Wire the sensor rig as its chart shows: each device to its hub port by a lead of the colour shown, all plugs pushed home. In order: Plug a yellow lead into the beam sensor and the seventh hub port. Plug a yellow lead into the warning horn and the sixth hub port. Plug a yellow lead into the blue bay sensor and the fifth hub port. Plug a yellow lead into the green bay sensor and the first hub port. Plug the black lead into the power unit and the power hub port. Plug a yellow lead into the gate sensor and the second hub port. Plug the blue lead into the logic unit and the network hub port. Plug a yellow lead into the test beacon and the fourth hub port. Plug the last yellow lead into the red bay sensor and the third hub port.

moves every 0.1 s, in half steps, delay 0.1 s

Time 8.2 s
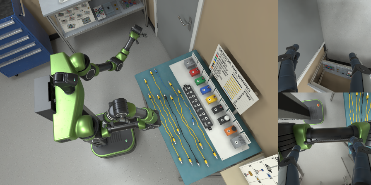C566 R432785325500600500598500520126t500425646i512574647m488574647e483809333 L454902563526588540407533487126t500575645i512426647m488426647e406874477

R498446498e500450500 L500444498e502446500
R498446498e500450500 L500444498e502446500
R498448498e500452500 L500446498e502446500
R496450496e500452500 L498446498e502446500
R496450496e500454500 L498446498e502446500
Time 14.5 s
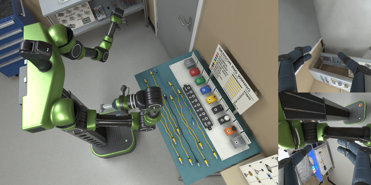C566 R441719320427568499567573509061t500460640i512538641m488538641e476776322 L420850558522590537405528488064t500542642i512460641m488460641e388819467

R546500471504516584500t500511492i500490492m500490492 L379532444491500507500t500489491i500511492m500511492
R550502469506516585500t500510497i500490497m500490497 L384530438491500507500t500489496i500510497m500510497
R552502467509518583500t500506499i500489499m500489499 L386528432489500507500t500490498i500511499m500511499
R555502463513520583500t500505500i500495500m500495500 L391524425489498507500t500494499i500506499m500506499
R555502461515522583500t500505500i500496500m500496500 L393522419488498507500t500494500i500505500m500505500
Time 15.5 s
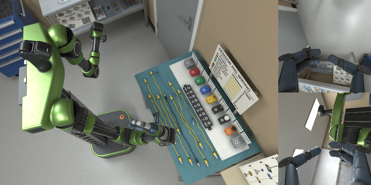C566 R464717307415453525458588522017t500483627i512517630m488517630e442815309 L374861527514597522403517484017t500517627i512483629m488483629e370831438

R568510446521530580500t500497502i500502501m500502501 L436504410486498503500
R568512444521532580500 L449502421488498503500
R570516442521532580500 L458500433488498501500t500501501
R570520438519534577500 L469500448492498501500
R568526434519534577500 L476498462494498502500
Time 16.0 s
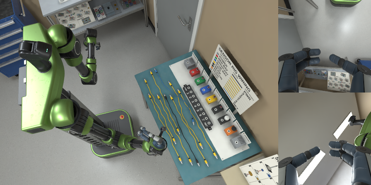C566 R480719295462412529425548546021t500481629i512518630m488518630e423825308 L362862509512598514403514481020t500520629i512482630m488482630e367831424

R567532432517536577500
R563540430517536577500 L493498489
R557550426515538577500 L496500496498500500500
R549560423513538579500
R535576420513538579500
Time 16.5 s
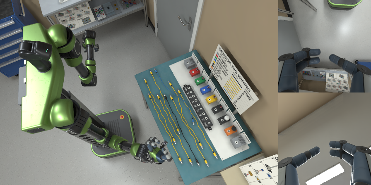C566 R496727280522405520428498569021t500481629i512518630m488518630e408829310 L360862505511599512403513480020t500519629i512482630m488482630e367831421

R523590419511538579500
R505606420509538579500
R489616423507538579500
R468626432507536579500
R450632441507536579500
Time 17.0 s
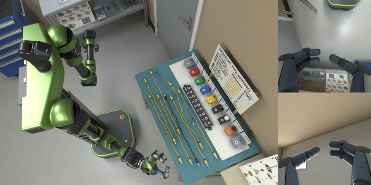C566 R501748263574433501463460584021t500481629i512518630m488518630e397831314 L360862505511599511403513480020t500519629i512482630m488482630e367831421

R433636450507534579500
R425638453507532577500
R425640455509528575500
R431642453511526573500
R429642455513524571500 L500500500
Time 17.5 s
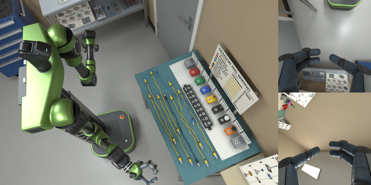C566 R488779252596483479510448585021t500481629i512518630m488518630e384831323 L360862505511599511403513480020t500519629i512482630m488482630e367831421

R425642459518524569500
R414636464520522567500
R404632472522522568500
R393624481524522566500
R382618490526522564500
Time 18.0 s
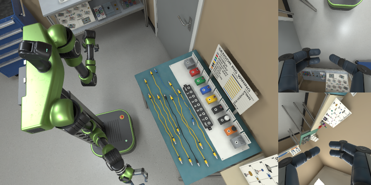C566 R470810244587533464548453574021t500481629i512518630m488518630e380830327 L360862505511599511403513480020t500519629i512482630m488482630e367831421

R374608502528522560500
R369600507530522558500
R371600506534524556500
R376608500540526557500
R380614494546528555500
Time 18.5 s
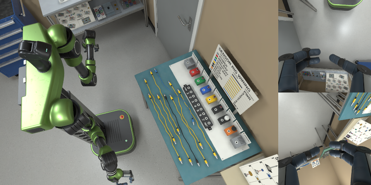C566 R443833244558573464577466554021t500481629i512518630m488518630e379830332 L360862505511599511403513480020t500519629i512482630m488482630e367831421

R386616491551530553500
R398606489549528547500
R412592490546526539500
R432570492536522530500
R450550495529518522500
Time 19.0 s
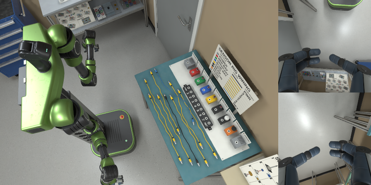C566 R420856243524596486594481528021t500481629i512518630m488518630e385831327 L360862505511599511403513480020t500519629i512482630m488482630e367831421

R470530496
R484514499508504507500
R494504500
hold
hold
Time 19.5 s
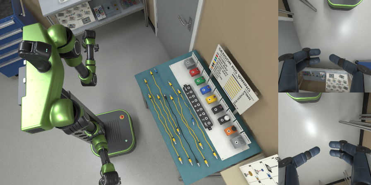C566 R415862243515599494597486521021t500481629i512518630m488518630e387831323 L360862505511599511403513480020t500519629i512482630m488482630e367831421

hold
B504496502
B511490504
B519483507
B527476510
B534470513
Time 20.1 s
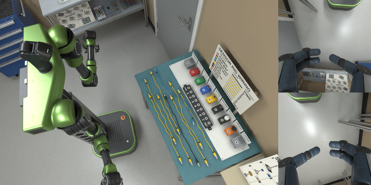C566 R420861241516599494596486522021t500481629i512518630m488518630e393831320 L362862503512599511403514479020t500519629i512482630m488482630e371831418

B539465515
B544461517
B548458518
B550457519
B551456520
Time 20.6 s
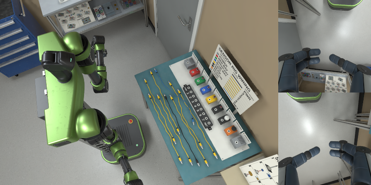C566 R454861230516599495595486527021t500481629i512518630m488518630e421831308 L381862488511599512405514473020t500519629i512482630m488482630e394831405

B551455520
B549456519
B546459518
B542463516
B537467514
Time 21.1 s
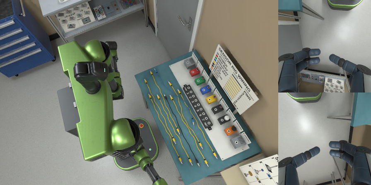C566 R495862220516599497593486534021t500481629i512518630m488518630e456831296 L404861472509599513407513466020t500519629i512482630m488482630e422831390

B531473512
B524479510
B516486506
B508492503
hold
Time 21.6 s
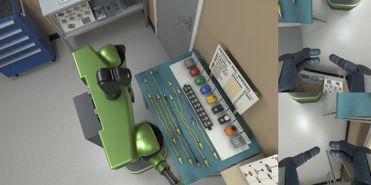C566 R519862216516599497591486538021t500481629i512518630m488518630e477831290 L417861464509599513408513462020t500519629i512482630m488482630e439831383

hold
hold
hold
hold
hold
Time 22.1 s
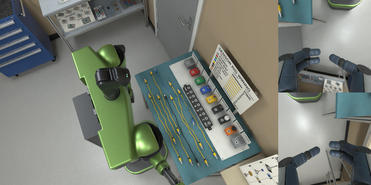C566 R519861216516599497591486538021t500481629i512518630m488518630e478831290 L417862464509599513408513462020t500519629i512482630m488482630e440831383

hold
hold
hold
E501503
E509521
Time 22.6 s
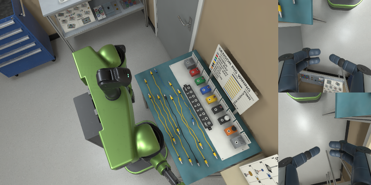C566 R519862216516599497591486538021t500481629i512518630m488518630e478831290 L417862464509599513408513462020t500519629i512482630m488482630e440831383

E520547
E530567
E530568
E521548
hold
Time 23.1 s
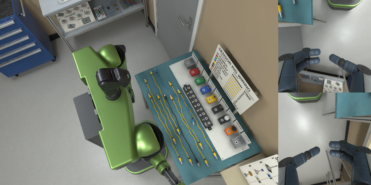C566 R519862216516599497591486538021t500481629i512518630m488518630e478831290 L417862464509599513408513462020t500519629i512482630m488482630e440831383

hold
hold
hold
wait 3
R498490499e500490500 L500490500e500490500
R500472500e500474500 L500472500e500474500
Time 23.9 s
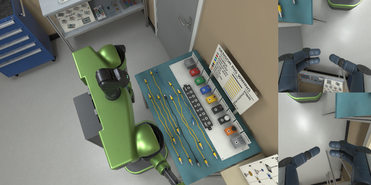C566 R519862216516599497591486538021t500481629i512518630m488518630e478831290 L417862464509599513408513462020t500519629i512482630m488482630e440831383

R500454500e501458498 L498454499e499458502
R500442500e501450498 L498444499e499450502
R498442499e501448498 L498442499e499448502
R498450499e500448500 L498450499e500448500
R498466499e499458502 L498466499e501458498
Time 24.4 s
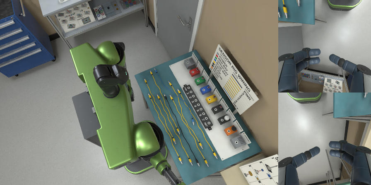C566 R519853216516599497591486538021t500481629i512518630m488518630e478823290 L417853464509599513408513462020t500519629i512482630m488482630e440823383

hold
hold
L500498500
hold
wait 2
R504508523500504496500 L516506483505494498500
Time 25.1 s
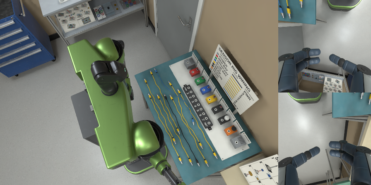C566 R519848216516599497591486538021t500481629i512518630m488518630e478818290 L417849464509599513408513462020t500519629i512482630m488482630e440818383

R509520551499508491500 L537514463509488493500
R519534590499510487500 L567524441515486491500
R530542616500508485500 L593528436516490487500
R554540626502496486500 L618528453513504488500
R577534622503484488500 L634522479512520487500
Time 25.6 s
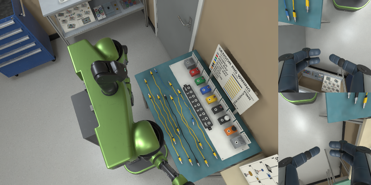C566 R523853229522597495592481534021t500481629i512518630m488518630e469817298 L427852457512597521412520457020t500519629i512482630m488482630e440817370

R593530620503476488500 L645518494509528489500
R597532622503474488500 L649518496507530488500
R588534629503478488500 L650522488508526486500
R577536633505484487500 L647524478507522483500
R557540640507492488500 L644526466506514481500
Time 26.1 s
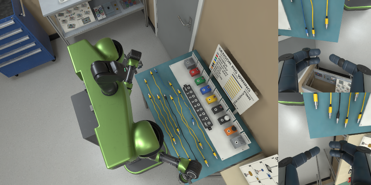C566 R541860255530595499585474546021t500481629i512518630m488518630e460816294 L457857454522594525408529474020t500519629i512482630m488482630e431815365

R538548641508498490500 L640526454504508480500
R499568623506506500500 L632528437502500479500
R465588596504510510500 L619532419499494480500
R441590556501512518500 L597534399495488481500
R432580520500512522500 L569536384492482484500
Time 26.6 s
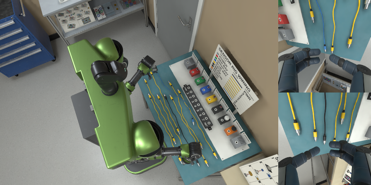C566 R546872282532595502584470545021t500481629i512518630m488518630e457815284 L486862443535590527411541479020t500519629i512482630m488482630e423815371

R435558495499510519500 L524540378489482491500
R446540484500508515500 L481546378487484499500
R464520487 L445556387485488509500
L422564399485492515500
L416560420487496521500
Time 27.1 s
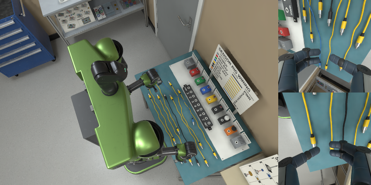C566 R534885283521598499590481539021t500481629i512518630m488518630e454814283 L491872419535590526416542465020t500519629i512482630m488482630e408812373

L421552440490500520500
L442544461491502516500
L464538477493502512500
L483526489
L493514495498500506500
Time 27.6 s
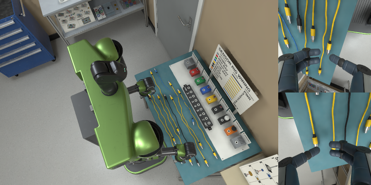C566 R533885282520598500590482539021t500481629i512518630m488518630e453814284 L476883406523595519412529462020t500519629i512482630m488482630e399808373

R500500500 L498504499
hold
hold
R481520494497504507500 L501514503500502500500
R464538492495506513500 L505528504500504500500
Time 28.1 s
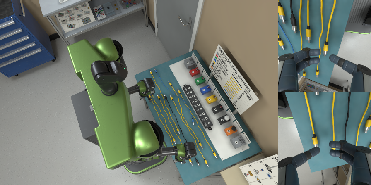C566 R533885282520598500590482539021t500481629i512518630m488518630e453814284 L475885406521596518412526461020t500519629i512482630m488482630e400809374

R464546492494504515500 L509538506500506500500
R478538495495502511500 L509540506501506498500
R493532497496500509500 L507538505
R498530499496500509500 L501536503
R500530500497500507500 L500532500
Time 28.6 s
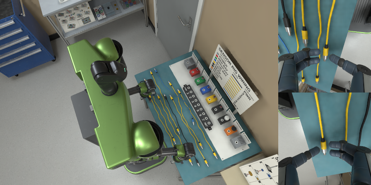C566 R528893281512599496592490538021t500481629i512518630m488518630e455815283 L477892407522596518410527465020t500519629i512482630m488482630e402810374

R498530499497500507500 L500530500
L500520500
R500514500 L500516500500500500500t500502502
Rt500498503 Lt500504504
Rt500497504i500500501 Lt500506505
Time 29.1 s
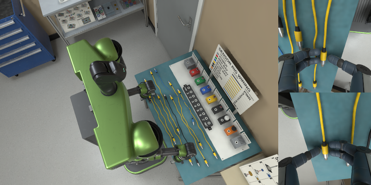C566 R528897281507600494592495538019t500482627i512518630m488518630e458815283 L476896406522596518410527465016t500515626i512482630m488482630e404810374

Rt500498503m500499500 Lt500508506
Rt500500501i500498500m500497499 Lt500509507
Rt500502500i500496499m500496498 Lt500510507
Rt500507497i500493497m500493497 Lt500501505i500505500m500505500
Rt500512494i500490496m500490495 L506514502t500500504
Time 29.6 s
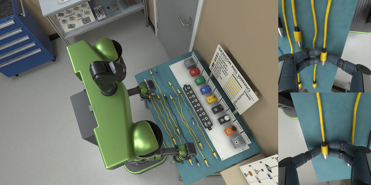C566 R528897281507600494592496538016t500483626i512517629m488516629e458816283 L476896406521596517410526465016t500515626i512482630m488482630e404811374

Rt500513493i500489496m500489495 Lt500499503
Ri500489496m500489495 L506514502t500502502i500502499m500502499
Rt500511494m500489495 Lt500496499i500507496m500507496
Rm500489495 Lt500490495i500512493m500512493
Lt500489494i500514493m500514493
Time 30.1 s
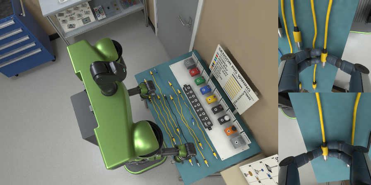C566 R528897281508600494592495538008t500488624i512513627m488513628e458816283 L476897406522596518410527465009t500511624i512485630m488485630e404811374

hold
R502502501 L504504502
R507492505500502494500 L506494500499494497500t500490496
R513478510503506488500 L512480498499488493500
R527458520506508481500 L518460499497482490500
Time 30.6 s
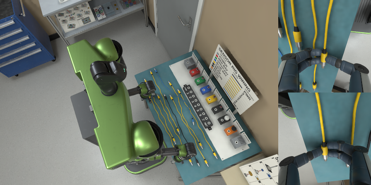C566 R528897281508599494593495538008t500488624i512513628m488513628e458816283 L476897407522596518411527464007t500510623i512486630m488486630e404811374

R539442527509508478500t500512494i500488495m500488494 L523442496497478486500
R554426537512510470500 L532426496494474483500
R566416544515512467500 L543416496492470477500
R575410550518516466500t500514492i500488494m500487493 L557410497491468475500
R578410553522518468500 L566408497491468475500
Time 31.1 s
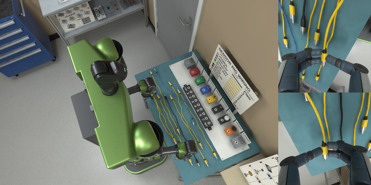C566 R538885287525597499592476530008t500488626i512513629m488512629e455815282 L482885406529594519421535449007t500510625i512486631m488486630e402810373

R574408556525522469500 L565406490489470474500
R570404557531526472500 L557404478485470474500
R559402557536530476500 L549404464481470473500
R547404554541534480500 L549406453478470474500
R531416551544538488500 L561416447476472475500
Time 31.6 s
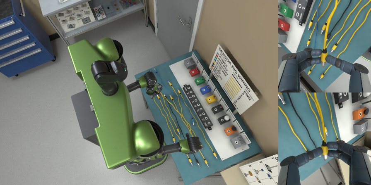C566 R554865300546588510588453508008t500488626i512513629m488513629e458816282 L496865403542589519443542430007t500510625i512486631m488486630e402810373

R522428548545540497500i500487493 L574428446473474476500
R510446545545538506500 L584446443470476479500
R503460540544538514500 L588460443468478483500
R494472536544536518500 L591474440466478484500
R490478535543534522500 L594482439463478485500
